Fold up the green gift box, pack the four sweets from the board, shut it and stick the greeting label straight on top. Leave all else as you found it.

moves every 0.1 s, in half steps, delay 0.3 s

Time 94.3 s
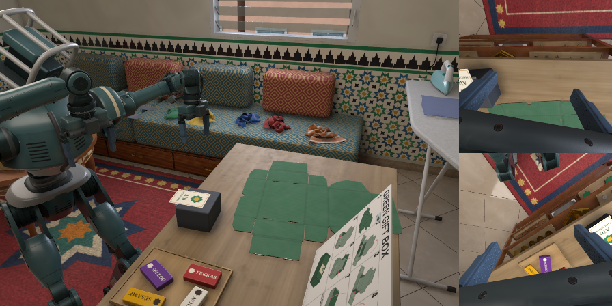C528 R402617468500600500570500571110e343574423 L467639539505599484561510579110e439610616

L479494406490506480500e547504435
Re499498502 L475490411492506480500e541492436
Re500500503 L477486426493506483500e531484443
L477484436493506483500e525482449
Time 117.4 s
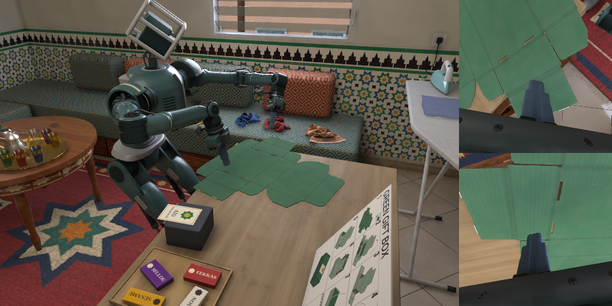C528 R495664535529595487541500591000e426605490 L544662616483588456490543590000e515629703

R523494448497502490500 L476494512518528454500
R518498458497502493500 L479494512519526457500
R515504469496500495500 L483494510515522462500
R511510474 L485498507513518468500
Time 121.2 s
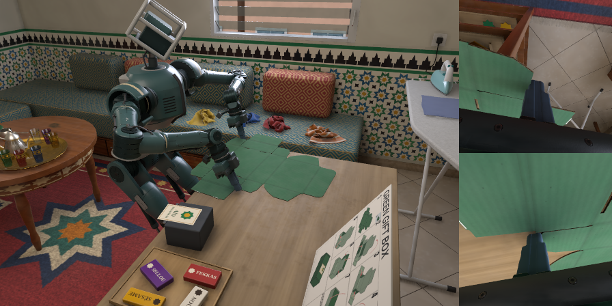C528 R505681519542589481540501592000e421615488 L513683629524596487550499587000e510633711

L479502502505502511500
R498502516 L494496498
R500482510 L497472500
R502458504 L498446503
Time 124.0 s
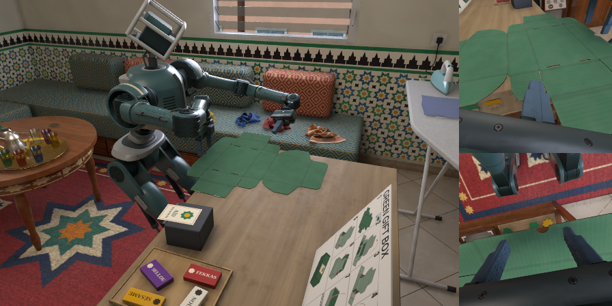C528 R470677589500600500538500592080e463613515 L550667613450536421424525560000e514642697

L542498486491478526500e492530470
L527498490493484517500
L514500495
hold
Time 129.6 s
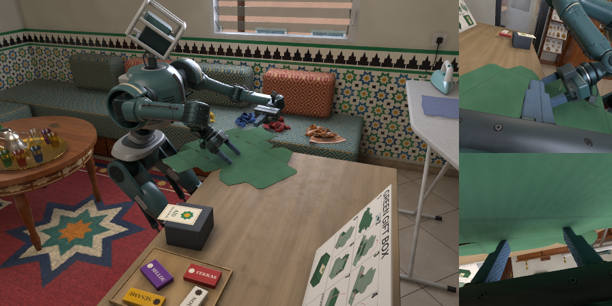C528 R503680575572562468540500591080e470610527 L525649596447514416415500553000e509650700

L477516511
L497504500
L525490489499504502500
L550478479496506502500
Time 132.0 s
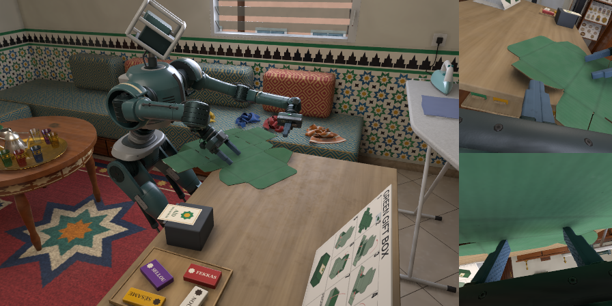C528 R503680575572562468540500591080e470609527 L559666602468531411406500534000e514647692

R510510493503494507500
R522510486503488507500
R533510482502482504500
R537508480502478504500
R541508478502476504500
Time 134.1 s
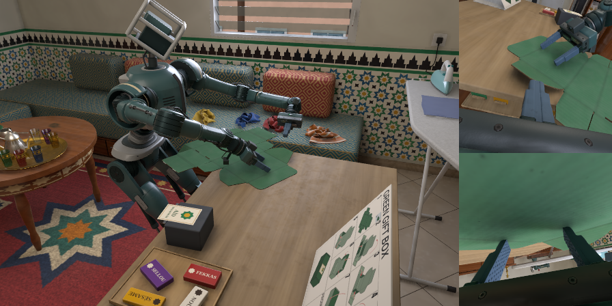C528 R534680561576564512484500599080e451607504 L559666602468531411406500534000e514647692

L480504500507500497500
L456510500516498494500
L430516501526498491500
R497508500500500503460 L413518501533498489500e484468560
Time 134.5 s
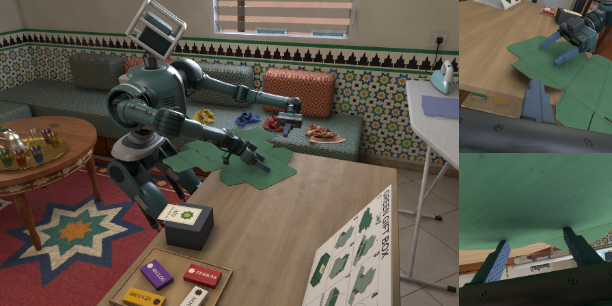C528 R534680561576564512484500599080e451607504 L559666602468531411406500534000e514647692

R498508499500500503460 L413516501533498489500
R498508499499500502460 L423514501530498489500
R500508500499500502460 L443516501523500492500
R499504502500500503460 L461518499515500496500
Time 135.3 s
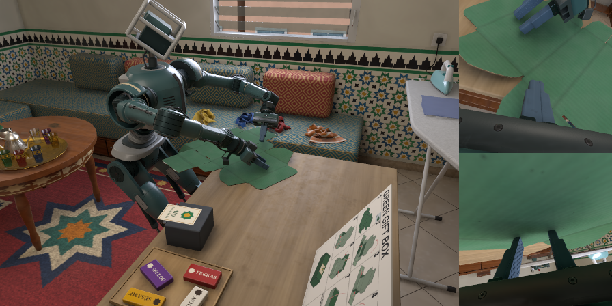C528 R533680561576564513484500599034e451607504 L533672602476564427405500532000e510639708

R473490441500520510500e468474482 L497520498
R463498414501530516500e458474477
R452502389502538521500
R447502378502542521500e432496464
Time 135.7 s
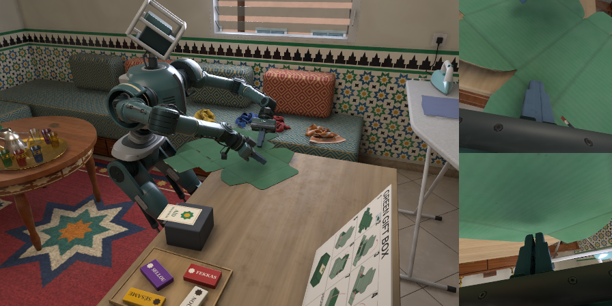C528 R531674556574567508489499599000e447604501 L531678601476564427405500531000e509641708

R447504388502540518500e437506467
R457506410502534518500
R473510439501524513500
R484520464500516507500
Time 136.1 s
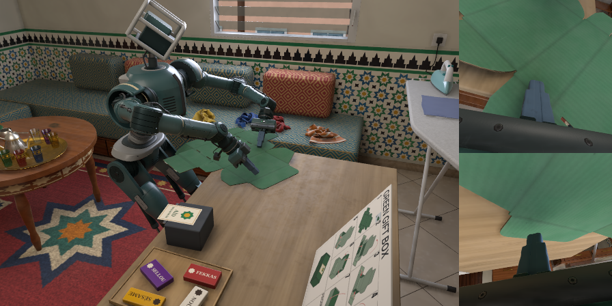C528 R521674533564576490517498599000e436600495 L531678601476563427405500531000e509642708

R494530484500510503500
R504534495499508502500
R518526506
R533512509498500499500
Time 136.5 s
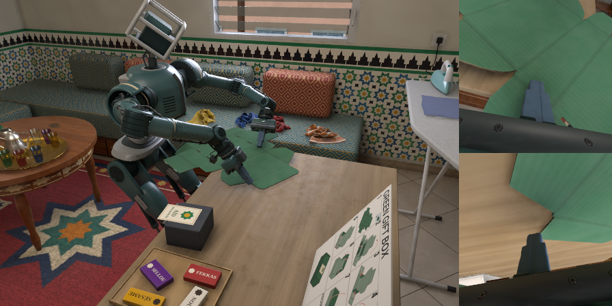C528 R515677522556581481533500595000e429601492 L531678601476563427405500531000e509642708

R544504507500498497500
R550504502500496497500
R554504500500496497500
R501502498500500500510 L500502500500500500500
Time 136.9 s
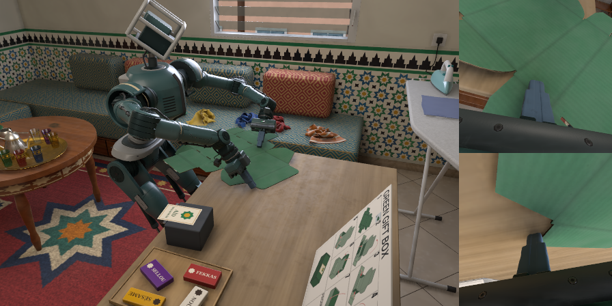C528 R520681522555581479535500594000e434603494 L531678601476563427405500531000e509642708

R501502498500500500505 L500502500
hold
hold
hold
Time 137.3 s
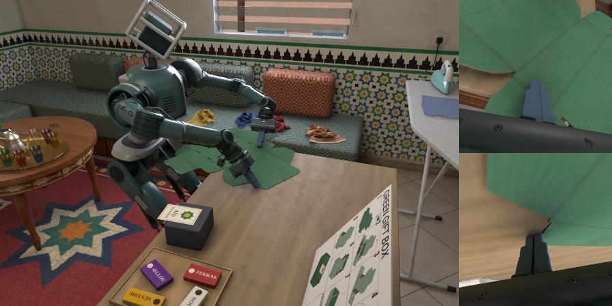C528 R522681522556581479534500594005e436603495 L531678601476563426405501531000e509642708

R500486500500500503500 L502478501504506495500
R499468502 L500456503506512492500
R496458502502498504500 L498450506505516489500
R492462504501498506500 L495464514505516489500
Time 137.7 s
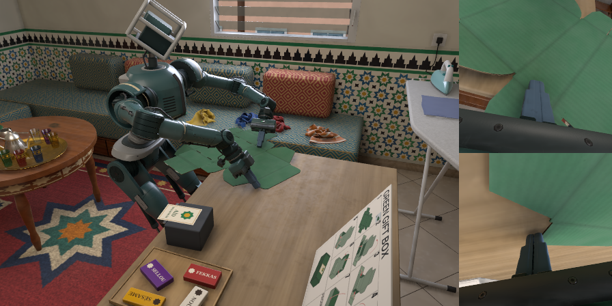C528 R522681522556581480534500594000e436603495 L531678601476564427405501532000e509642708

R487470508503498507500 L494478523508518486500
R479478512501498508500 L491488533510522483500
R466488517503498510500 L486496547512532479500
R455496524503498512500 L482500559514538473500
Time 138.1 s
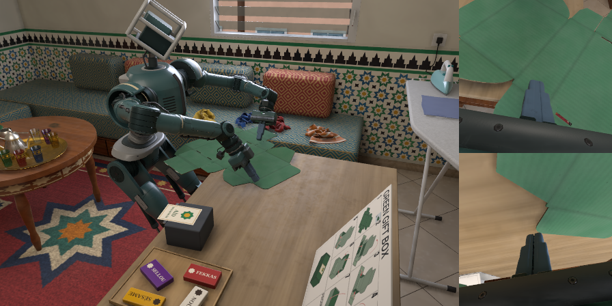C528 R521673523553583481533501594000e435599495 L530670603473568432409506542000e511638707

R439498533504496518500 L481500568517544470500
R426498541506494522500e482484497 L479502574518546468500
R418500545508494523500e480482498 L481502575519546467500
R413500546507494525500e483482500 L481500575519548467500
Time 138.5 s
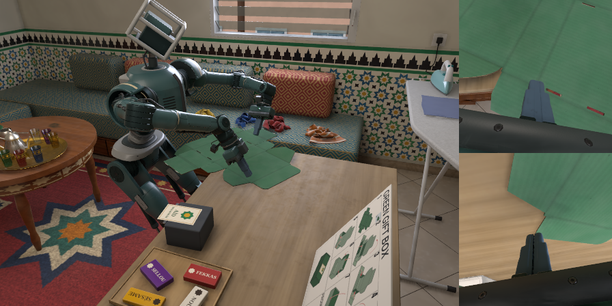C528 R513671527546587484532501595000e432597494 L527669613472579446424516563000e510634710

R412500547507494525500 L483500574519548467500
R411498549507494525500 L483500574519548467500
R411498549507494525500 L483500574519548467500
R413498546507494525500 L485498573519546467500
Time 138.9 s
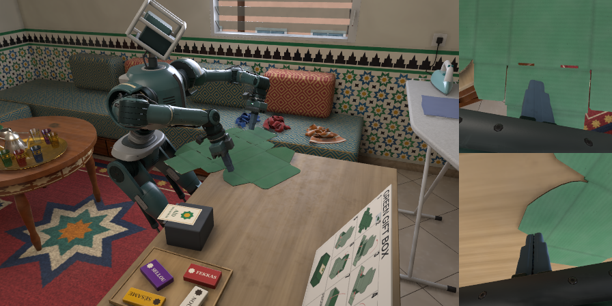C528 R496670537532594490527501596000e428593494 L523669629478591466455521587000e507629716

R424498541506494522500e496490502 L486498571519546467500
R434500534506494519500 L485496568518546468500
R451504527504496515500 L487498559514540473500
R464510519502498511500 L489500549512532477500
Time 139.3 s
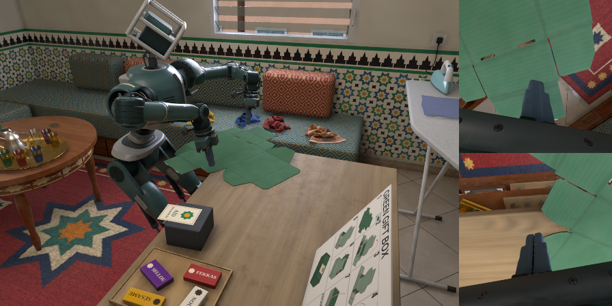C528 R477670547516599496523501597000e425592493 L520669645494599484492515598000e501625723

R475518514501498508500 L494508535510524483500
R483526510 L495518524508516489500
R491530506502500504500 L497532515505510494500
R496528502502500501500 L499538509502506497500
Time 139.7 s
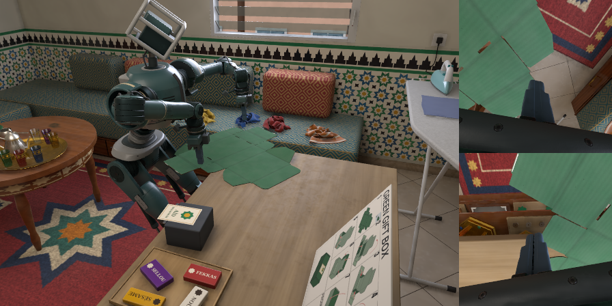C528 R468671552506600498520501598000e425591493 L517668657510599494521504598000e492620732

R500518500 L499528504
hold
hold
hold
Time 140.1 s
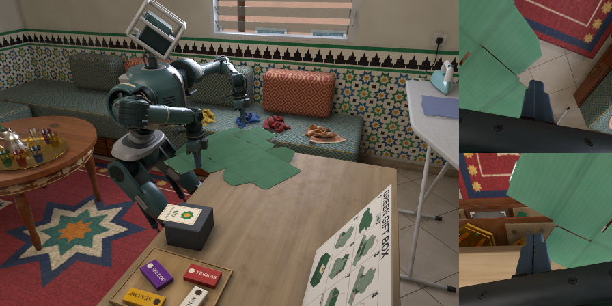C528 R466677553504600499520500598000e427594493 L517675659514599496528500596000e489619734

R500502500 L500502500
R502506501 L501506498498498499500
R500510503 L504510498
R500512503 L504512498500500497500
R500512503500498500500 L502512497
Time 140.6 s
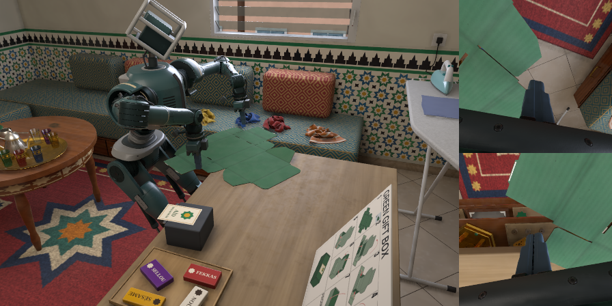C528 R466677553504600499520500598000e428594493 L517676659515599496528500596000e488620734

R502512504 L501512498
R500508503 L503510500
R499506502 L500510500
R500504500 L500512500
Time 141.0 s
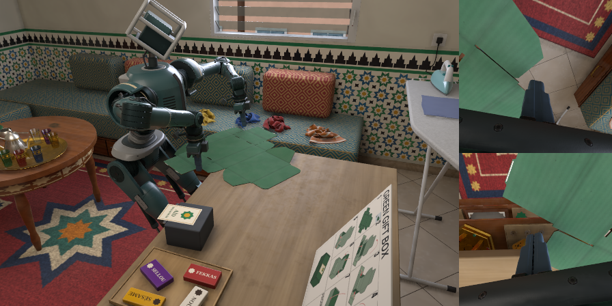C528 R466680553504600499519500598000e429595493 L517678659516599496527500596000e489620734

R500504500e505494506 L500512500
R500504500e505494506 L500512500
R500504500e502500501 L500512500
R500504500 L500512500
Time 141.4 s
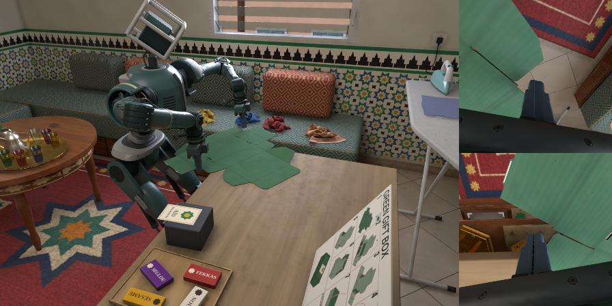C528 R466681554504600499519500598000e430596494 L518681659516599496527500596000e489621734

R500504500 L500512500
R500504503 L501510498
R501502506 L500504493
R503500510 L501500488
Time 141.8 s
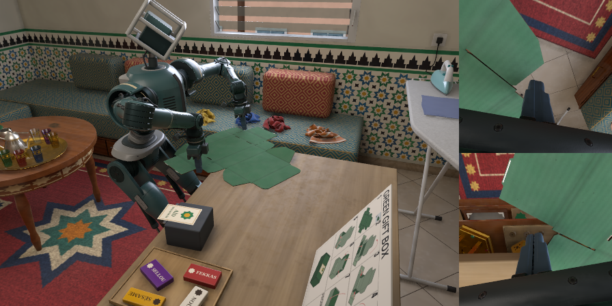C528 R466682554504600499519500598000e431596494 L518683659516599496527500596000e489621734

R501500513 L499498487
R503500510 L500500490
R506500499500502497500 L497500493
R510500493499502494500 L496500495
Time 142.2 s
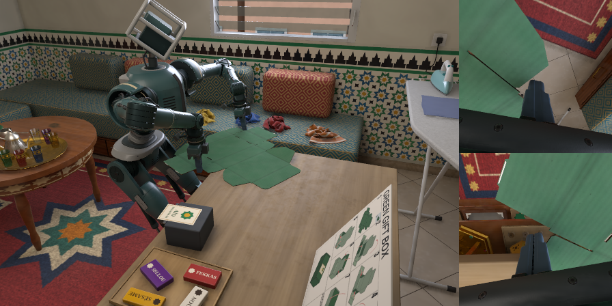C528 R466682555504600499519500598000e432596495 L518684657516599496527500596000e490623733

R509498491499502494500
R509498491499502494500 L496500495500502503500
R510500490497504493500 L496500495
R511500491497504493500 L496500495
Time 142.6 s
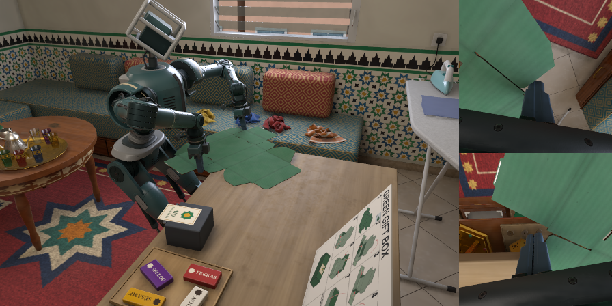C528 R467682555507600499520500598000e433596495 L517684656516599496527500596000e492624732

R510500493499502494500 L496500495
R511498491499502494500 L496500495500502503500
R510498490499502494500 L496500495
R510500493499502492500 L496500495
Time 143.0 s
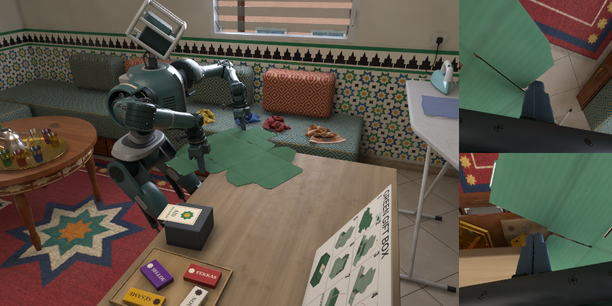C528 R469682553511599497522500598000e432596494 L516684655515599496528500596000e492624731

R510500493 L495500496
R510500493499502494500 L495500496500502503500
R511498491499502494500 L496502495
R510500493497502493500 L496500495
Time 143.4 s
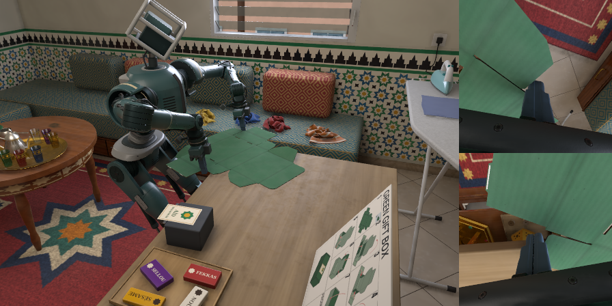C528 R472682551515599496524500597000e430597493 L516684654514599496529500596000e493625730

R510500493497502493500 L496500495500502500500
R510500493499502494500 L496500495
R512498494499502494500 L496500495500502503500
R512498494499502494500 L496500495
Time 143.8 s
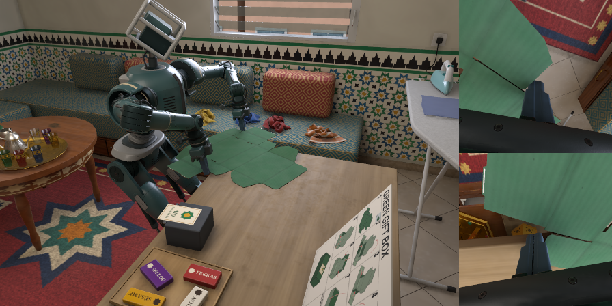C528 R474682549519598495525500597000e429597493 L515684653512599496530500595000e494625729

R512500494499502494500 L496500495
R510500493499502492500 L496500495500502500500
R510500493 L495500494e505498496
R510500493499500494500 L495500494e505498496
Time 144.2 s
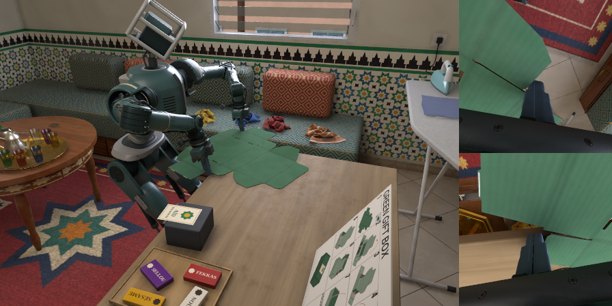C528 R476681548523597493526500596000e428597493 L514684653511599497531500595000e495626729

R510500493497502493500 L497500493e506498495
R510500493499502492500 L497500493500502500500
R510500493499500494500e494512495 L496500492
R512500494497500493500e495516494 L495500494499502502500
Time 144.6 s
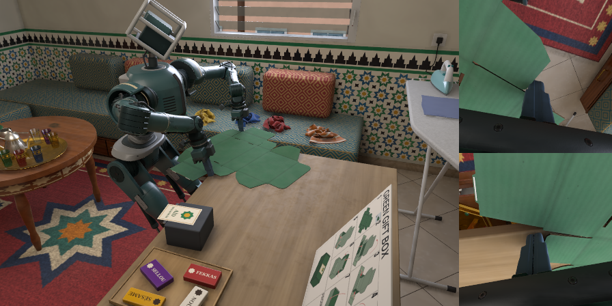C528 R478681546527596492527500596000e427598492 L513684652511599497532500595000e496626728

R512498494499502492500e494516495 L495500494499502502500
R513498492499502492500 L495500494499502502500
R511500491499502492500 L496500492500502503500
R510500493499500492500 L496500492
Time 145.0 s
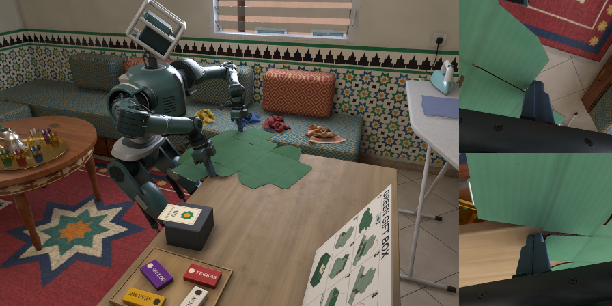C528 R481681544532594490529501596000e426600491 L512684650510599496533500594000e497626727

R509500494499500492500 L496500492500502500500
R510500493497500493500 L495500494500502500500
R510500493498502496500 L495500494500502503500
R510500493498502496500 L496500492500502503500
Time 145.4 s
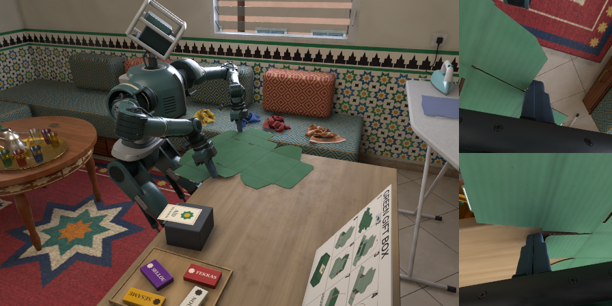C528 R483681542537592488530500595000e425602490 L512684649509600497534500594000e498627726

R511500495499500494500 L496500492
R509500494501500496500 L496500492499504502500
R509500494 L496500492
R509500494501500498500 L496500492
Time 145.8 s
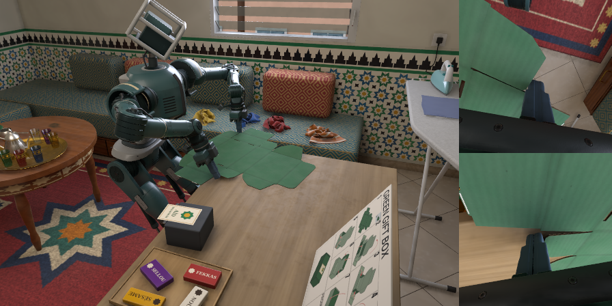C528 R485681541541590486531501595000e425602490 L511684648508600497535500593000e499628725

R511500495 L496500492500502500500
R511500495500500500500 L496500492
R509500494 L496500492500502500500
R508500496500500500500 L496500492
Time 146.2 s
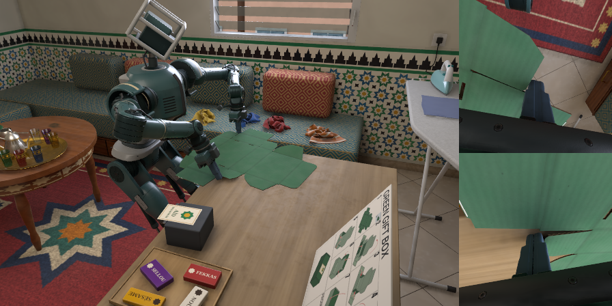C528 R487681539542590486532500595000e424603490 L510684647508600497537500593000e500628724

R508500496 L494500491500502500500
R510500497 L496500492499504502500
R511500495502500501500 L496500492
R511500495 L497500490499502502500
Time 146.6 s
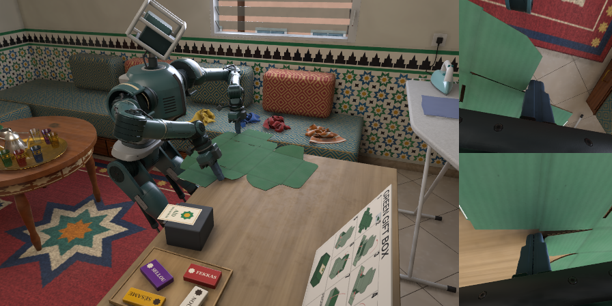C528 R489681537542589485533500595000e424603490 L509684646508600498538499593000e501629722

R511500495500500500500 L495500489
R510500497 L495500489500502500500
R510500497501500498500 L496500492499504502500
R508500499503500500500 L496500492
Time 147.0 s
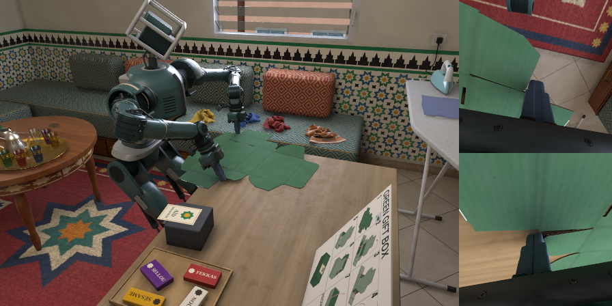C528 R491681536542590485533501594000e424603490 L508684644507600497540500592000e502630721

R510500497 L495500489499502502500
R510500497 L495500489500502500500
R510500497 L497500490
R510500497500500500500 L497500490498504499500
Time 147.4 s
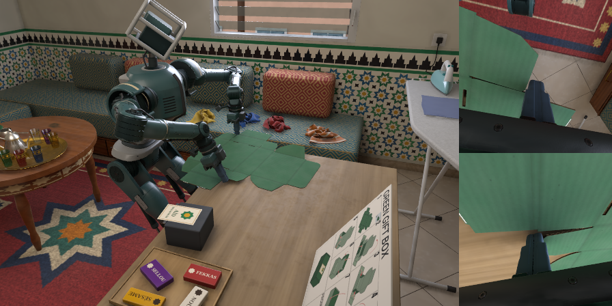C528 R493681534542589484534500594000e425603490 L507684643506600498541500591000e503630720

R511500498 L495500489
R511500498 L495500489499502502500
R511500498 L497498488499502502500
R498500503 L502500501498500499500
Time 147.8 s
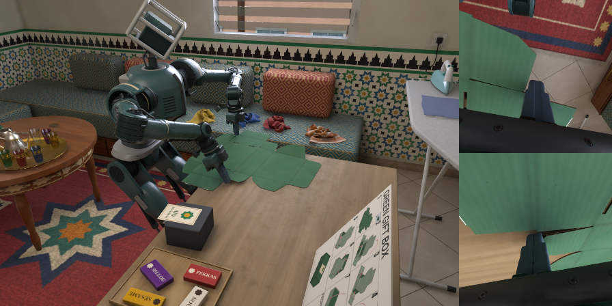C528 R495681532542589484535501594000e425603490 L507684642506600498543499590000e505631718

R494500508 L504500505
hold
hold
hold
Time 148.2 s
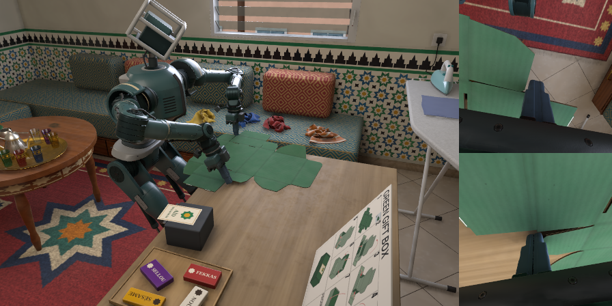C528 R496681532542589484535501594000e425603490 L506684641506600498543499590000e505631717

hold
R502500504 L500500497499502502500
R506498502503498500500 L495498494499502504500
R510498500 L491498491501504506500
R511498498 L493498490
R510500500 L495500489
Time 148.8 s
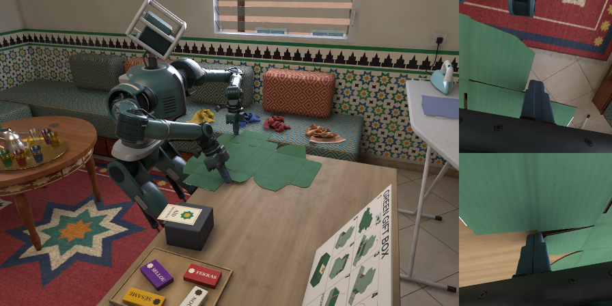C528 R496681532542589484535501594000e425603490 L506684642505600497543500590000e505631718

R510500500503500500500 L497500490498502499500
R510500500 L497500490
R510500497 L495500489499504502500
R510500497 L495500489
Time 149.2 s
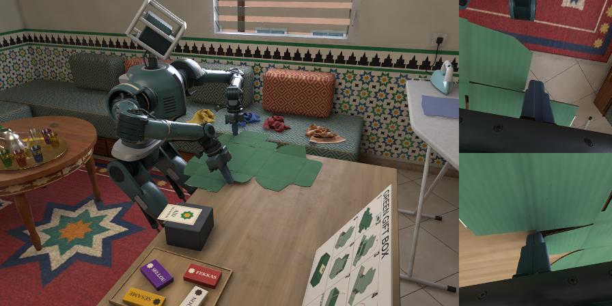C528 R498681531542589484535500594000e426603490 L505684640503600498545500589000e506632716

R508500499 L497500490
R510500500502500501500 L497500490498502499500
R510500500 L497500490498504499500
R510500500 L497500490
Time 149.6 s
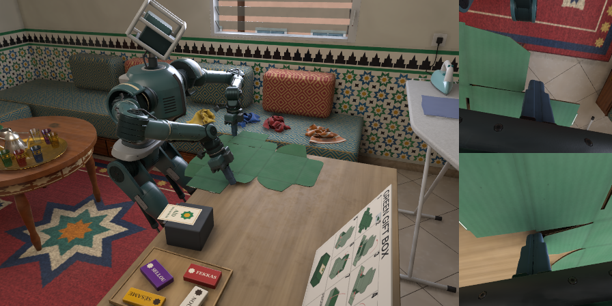C528 R500681529542589485535500594000e426603490 L504684639503600498547500589000e507633715

R508500499 L497500490
R510500497 L497500490498502499500
R510500497 L497500490
R510500497 L496500492500504500500
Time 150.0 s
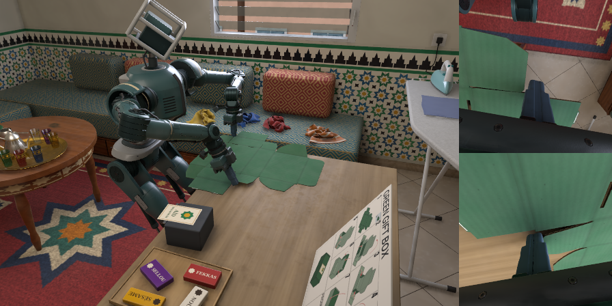C528 R502681528542590484536500593000e427603491 L503684638503600498548500588000e508633714

R510500497 L494500491
R510500497500500500500 L495500489
R510500497 L497500490497502500500
R510500500 L499500492497504500500
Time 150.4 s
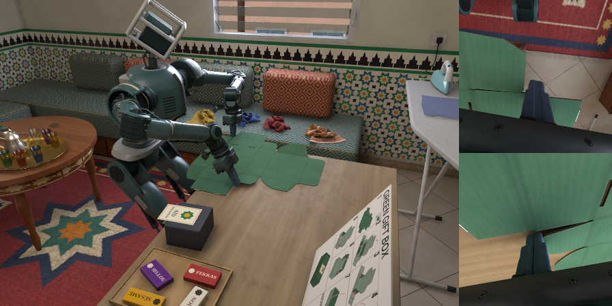C528 R504681527542590485536499593000e427603491 L503684636503600498550500587000e509634712

R507500500
L498500496
L500500497
hold
